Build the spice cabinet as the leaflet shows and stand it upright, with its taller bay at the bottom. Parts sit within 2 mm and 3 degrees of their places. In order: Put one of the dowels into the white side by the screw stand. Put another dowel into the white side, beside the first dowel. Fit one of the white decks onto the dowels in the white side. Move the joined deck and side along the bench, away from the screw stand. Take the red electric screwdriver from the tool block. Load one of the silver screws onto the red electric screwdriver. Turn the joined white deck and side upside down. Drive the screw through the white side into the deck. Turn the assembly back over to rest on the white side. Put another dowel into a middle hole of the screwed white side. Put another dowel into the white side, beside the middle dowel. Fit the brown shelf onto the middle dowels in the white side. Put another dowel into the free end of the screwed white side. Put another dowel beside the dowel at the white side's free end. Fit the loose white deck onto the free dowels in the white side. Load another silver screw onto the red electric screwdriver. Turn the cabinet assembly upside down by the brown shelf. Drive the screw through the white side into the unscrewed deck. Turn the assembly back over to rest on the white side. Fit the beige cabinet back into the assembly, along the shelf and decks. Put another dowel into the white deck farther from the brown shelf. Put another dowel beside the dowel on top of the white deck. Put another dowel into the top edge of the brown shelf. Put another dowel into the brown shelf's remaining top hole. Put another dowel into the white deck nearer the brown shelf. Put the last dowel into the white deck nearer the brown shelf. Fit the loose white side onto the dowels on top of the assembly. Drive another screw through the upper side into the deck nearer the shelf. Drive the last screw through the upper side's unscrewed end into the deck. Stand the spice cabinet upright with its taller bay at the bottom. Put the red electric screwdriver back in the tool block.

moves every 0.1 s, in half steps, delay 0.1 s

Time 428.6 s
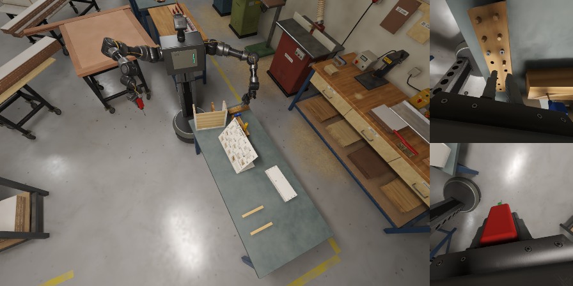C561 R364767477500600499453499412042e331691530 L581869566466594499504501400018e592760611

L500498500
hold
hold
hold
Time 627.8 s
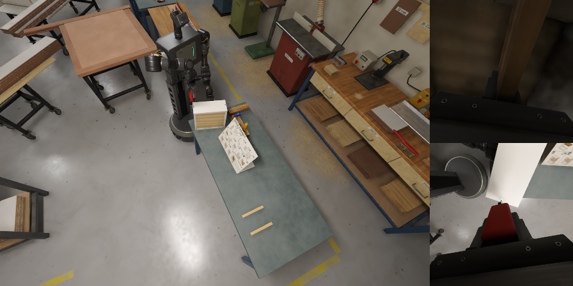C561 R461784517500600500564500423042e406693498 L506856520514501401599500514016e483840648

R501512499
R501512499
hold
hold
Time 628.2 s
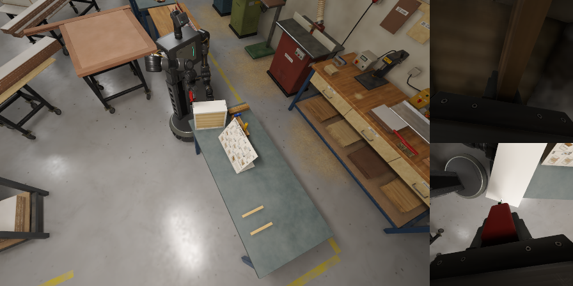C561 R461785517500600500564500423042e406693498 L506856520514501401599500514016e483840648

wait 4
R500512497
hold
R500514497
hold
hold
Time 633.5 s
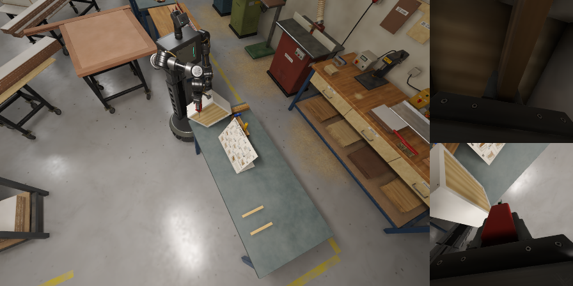C561 R477765473500600500484500401042e422691505 L502827518515503401568427508016e491839650

L487488501503500452500
L487496501505502453500
L487504501505502453500
L486520503505502451500
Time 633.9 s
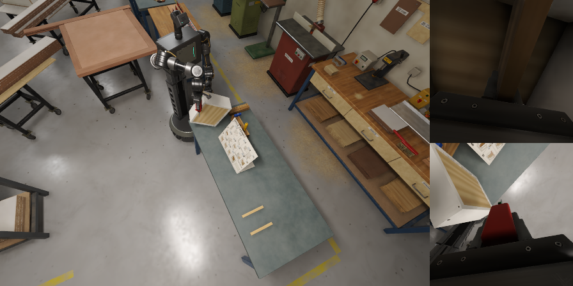C561 R477765473500600500484500401042e422691505 L500828518516503401537407503016e494839649

L489534503503502452500
L489540503505502459500
L491532503503500469500
L493512504500500483500
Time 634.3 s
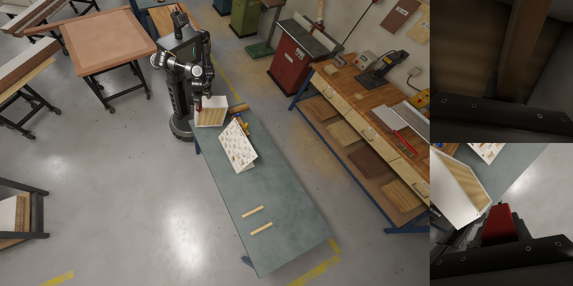C561 R477765473500600500484500401042e422691505 L499836518516502401505400499016e496839649

hold
hold
hold
L497490503
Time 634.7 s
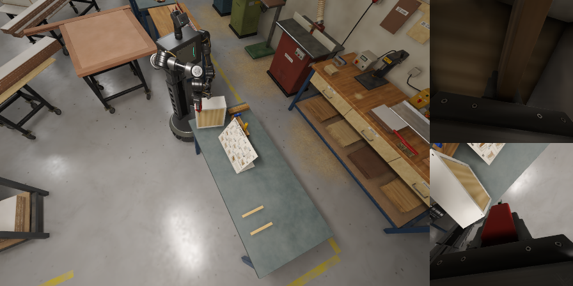C561 R477764473500600500484500401042e422691505 L498838518516502401500400498016e496839650

hold
L497492503
L496496504
L496500504
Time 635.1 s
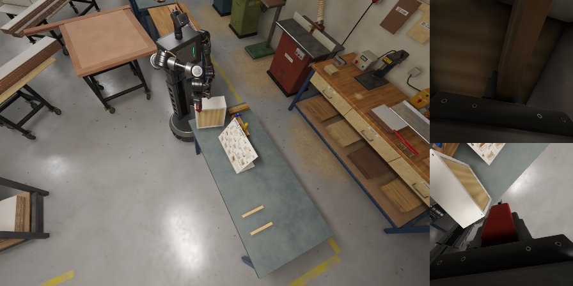C561 R477765473500600500484500401042e422691505 L498838518516502401500400498016e496839650

L496502504494500500500
L497502506
L496502504
L496502504
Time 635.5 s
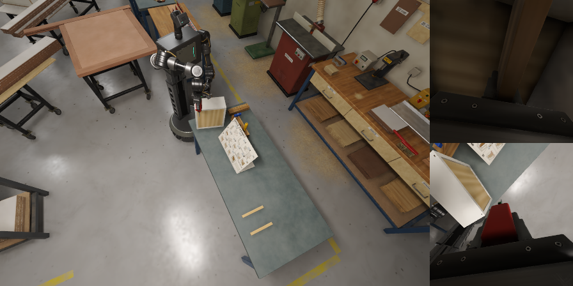C561 R477765473500600500484500401042e422691505 L498841518516501401501400499016e495839650

L497500503
L499502504
L499502504
L499502504
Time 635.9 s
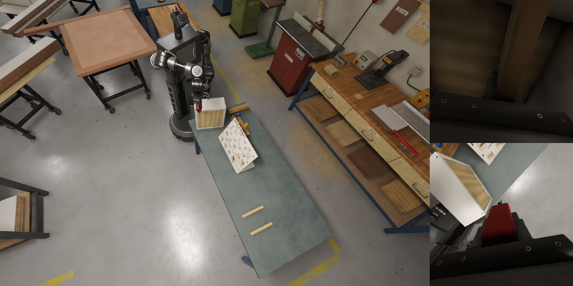C561 R477765473500600500484500401042e422691505 L498843518516501401501400499016e494839650

L497502503
L497502503
L497504503
L499510504
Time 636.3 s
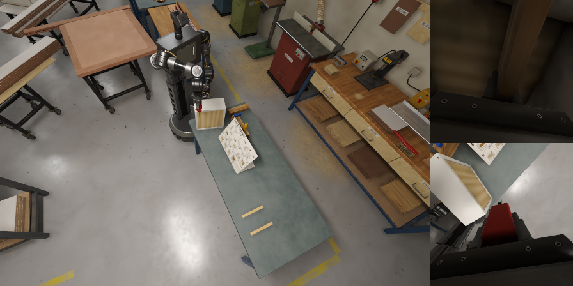C561 R477764474500600500484500401042e422691505 L498844518516500401500400500016e494839649

L499492501
hold
hold
hold
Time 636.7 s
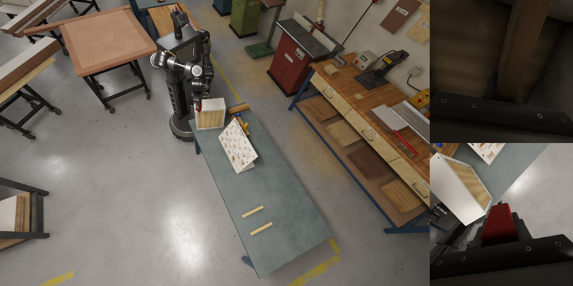C561 R477765473500600501484500401042e422691505 L498844518516500401500400500016e494839649

L499492504
hold
hold
L500494503
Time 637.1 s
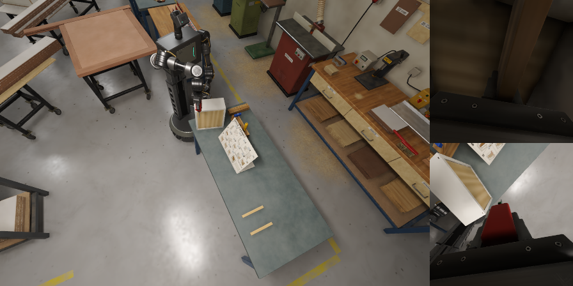C561 R477764473500600500484500401042e422691505 L498844518516500401500400500016e494839650

L500502503497502500524
L500504503
hold
hold
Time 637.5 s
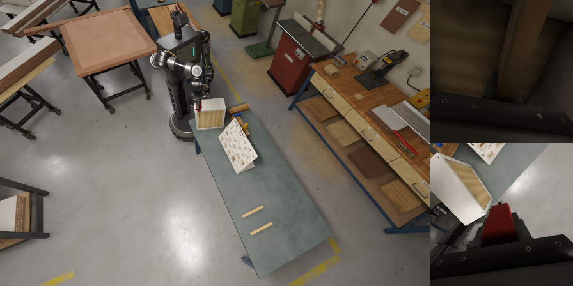C561 R477764474500600500484500401042e422691505 L498844518515499401500400501026e494839649

L500506503500500500500
hold
L497500508
L493500532
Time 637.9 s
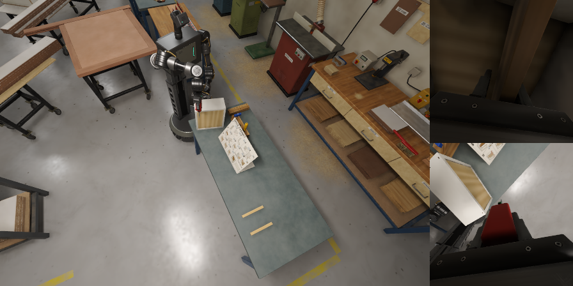C561 R477764474500600500484500401042e422691505 L498845519515499401500400501040e494839650

L490500561
L487502586
L487500597
L484500600
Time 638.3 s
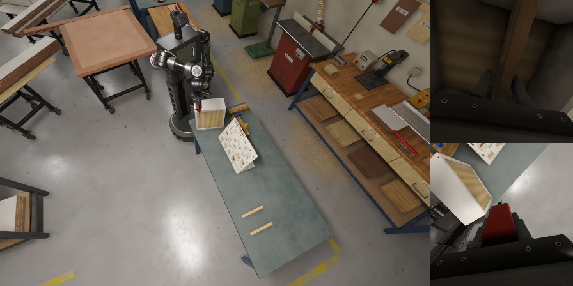C561 R477764474500600500484500401042e422691505 L496845531515499401500400501040e494841664

L485500596
L487500578
L490500555
L494498528
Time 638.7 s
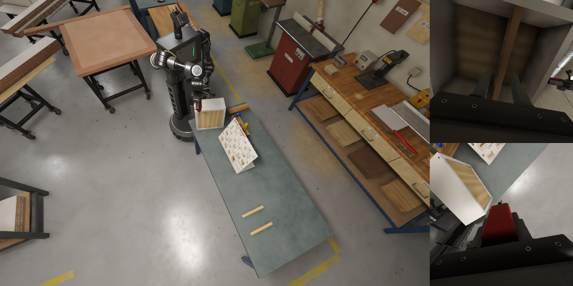C561 R477764474500600500484500401042e422691505 L493845549515499401500400501040e494840679

hold
hold
L500500500
hold
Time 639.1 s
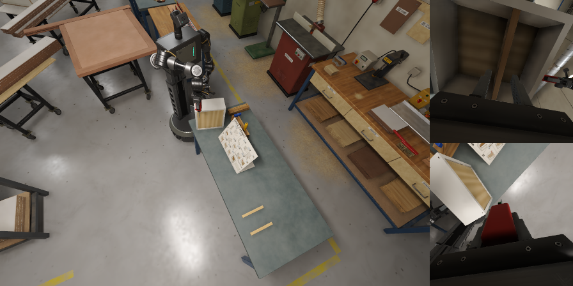C561 R477764474500600500484500401042e422691505 L492845551515499401500400501040e494840681

hold
hold
L500498503
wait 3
B501500503
B505500514
B510500529
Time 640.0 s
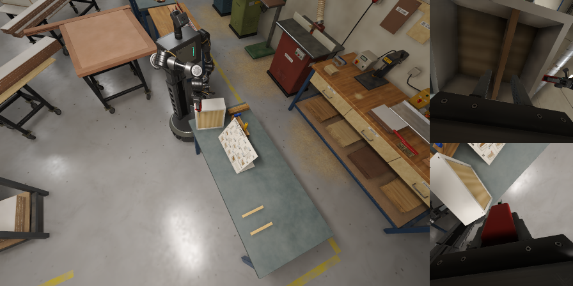C561 R478764474500600500484500401042e423691505 L493845551516499401500400501040e494840681

R507498502 B515501546
L508502500 B520501559
B523502570
R507498502 L505500503 B525502575
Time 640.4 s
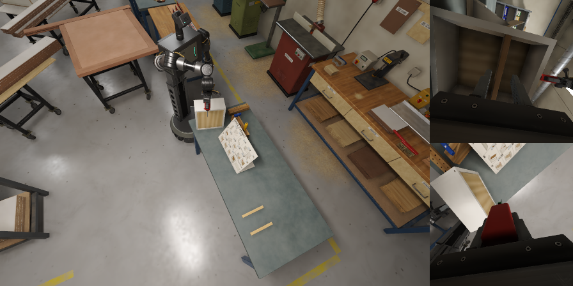C561 R508764480500600500500500400042e449691502 L511845558531499405500400501040e491840687

B526502579
B526502576
B525502573
B522502564
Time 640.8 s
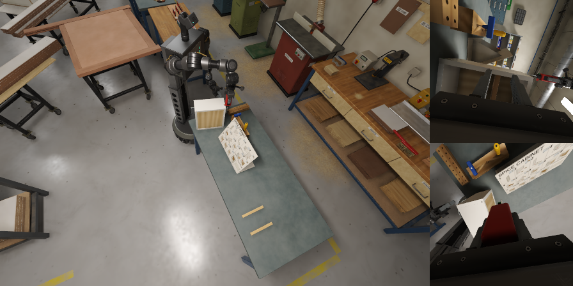C561 R548764496500600500521500402042e485691505 L533845573551499414500400501040e486840695

R496496502 B519501554
B514501540
L496498499 B509501524
R491494497 B503500509
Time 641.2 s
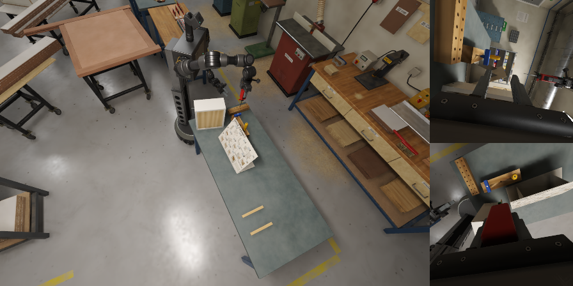C561 R568764509499600500533500406042e505691511 L545845584561499420500400501040e483840699

R490496494 L495498495
L495498497
hold
hold
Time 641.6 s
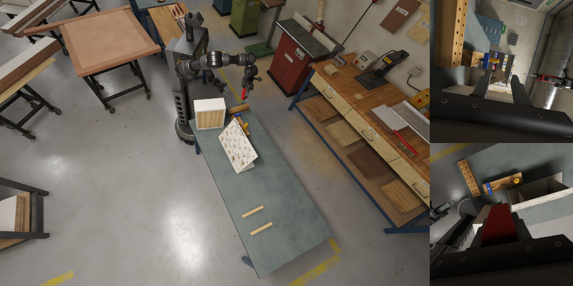C561 R568764509500600500533500406042e504691510 L544845584561499421499400501040e482840698

hold
hold
hold
hold
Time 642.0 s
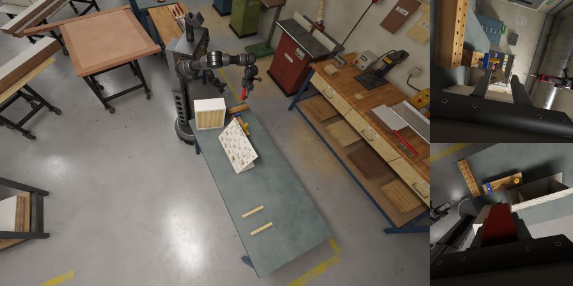C561 R568764509500600500533500406042e504691510 L545845584561499421500400501040e483840699

hold
hold
R519524503500498500500
R534556503500494500500
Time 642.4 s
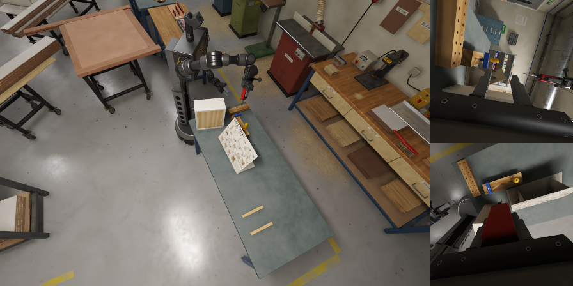C561 R569765509500600500534500406042e505692510 L544845584561499421500400501040e483840698

R534594503498494501500
R525614501
R517622501499498498500
R513614501501496498500e527578470
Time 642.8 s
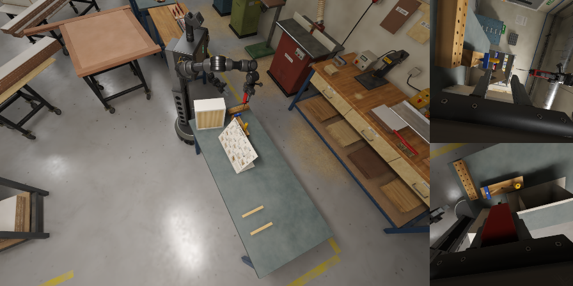C561 R575784509499600499536500407042e513704507 L545845584561499421500400501040e482840699

R506590500
R506562500
R503530503
hold
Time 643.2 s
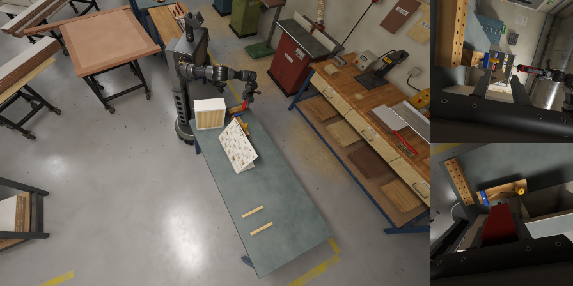C561 R577801509500600500538500407042e516714504 L545845584561499421500400501040e482840698

R499496502
hold
hold
hold
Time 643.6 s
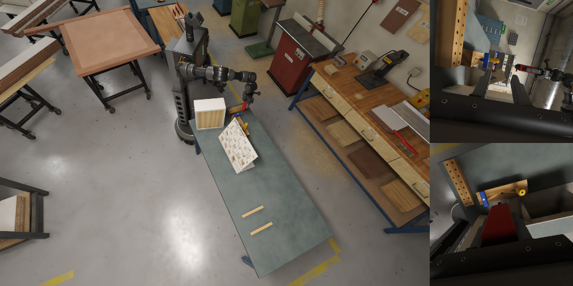C561 R576801509500600500538500407042e516714504 L544845584561499421500400501040e482840698

R498522499e504522491
R496548499e508544483
R495568497
R497568497
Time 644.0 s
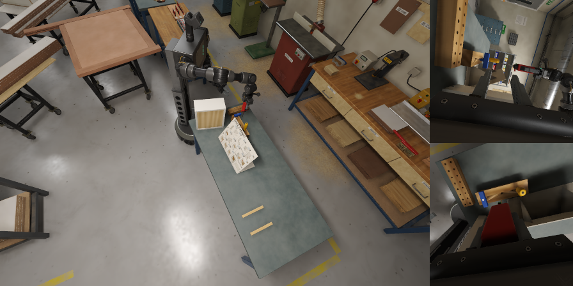C561 R576807509500600500538500407042e517721502 L544845584561499421500400501040e482840699

R495570497498500501500
R494570500
R494568500e508558492
R495566497e506558490
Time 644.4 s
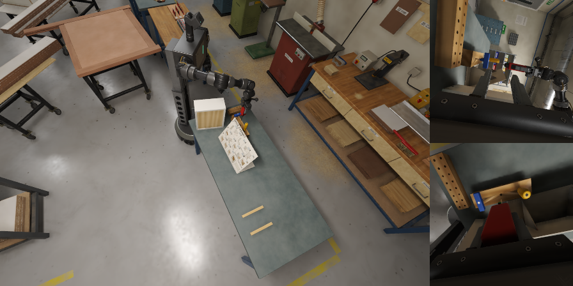C561 R575822509500600499538499407042e518730500 L545845584561499421500400501040e482840698

R497558497e505546495
R497542497500502500500e504530499
R498524501e502518499
Re500504500
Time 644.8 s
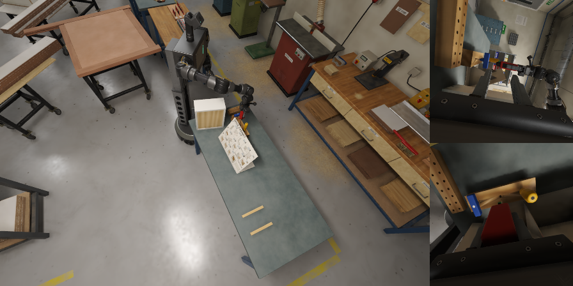C561 R575833508499600499537500407042e519738500 L545845584561499421500400501040e482840698

hold
hold
hold
hold
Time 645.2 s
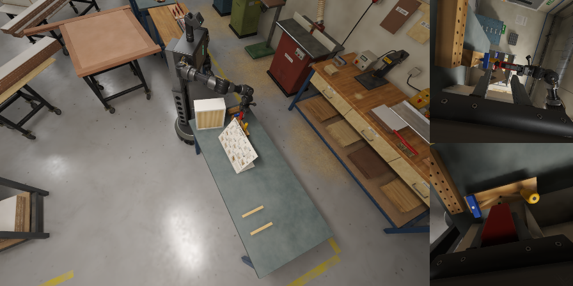C561 R575833508500600499537499407042e519738500 L544845584561499421500400501040e483840699

hold
R503498503
R506498507
R508498508
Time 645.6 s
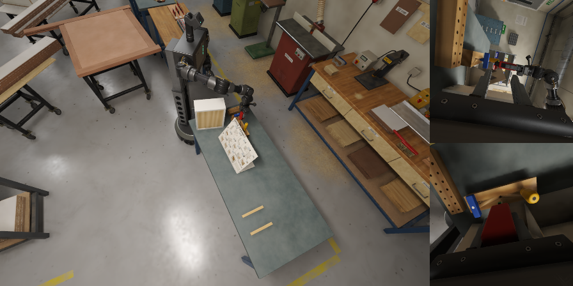C561 R575833508500600499537499407042e520738501 L544845584561499421500400501040e483840699

R508498508
R505502505
R502508501
R500510500
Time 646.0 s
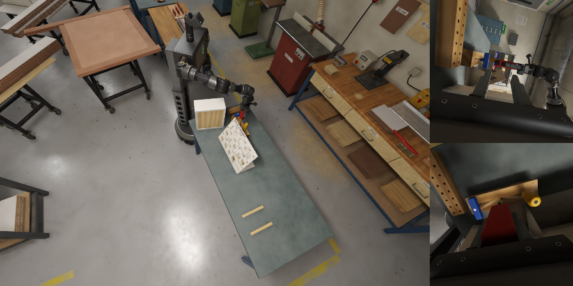C561 R577834509499600499537499407042e521739502 L545845584561499421500400501040e483840699

R500510500
R500510500
R501510502
R499510502
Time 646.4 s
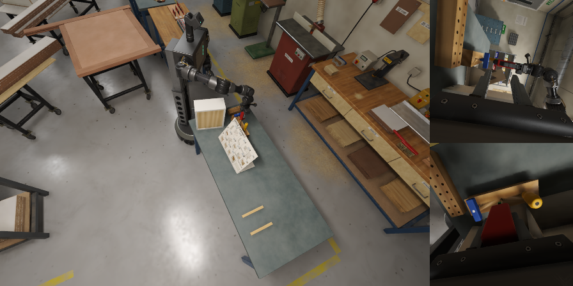C561 R577837509500600499537499407042e521741503 L545845584561499421500400501040e483840699

R498508501
R498506501
hold
R500498500
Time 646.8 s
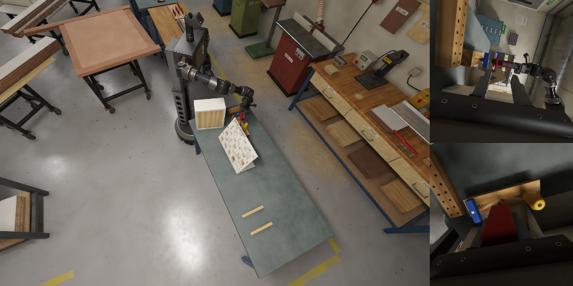C561 R577839509500600499537499407042e522742503 L545845584561499421500400501040e483840699

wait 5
R498496501
hold
hold
hold
R500512500
R500528500
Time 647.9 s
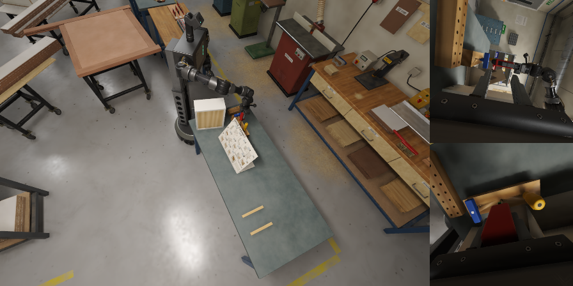C561 R577838509500600499537499407042e522742503 L545845584561499421500400501040e483840699

R498538501
R498538501
R498538501
R498534501
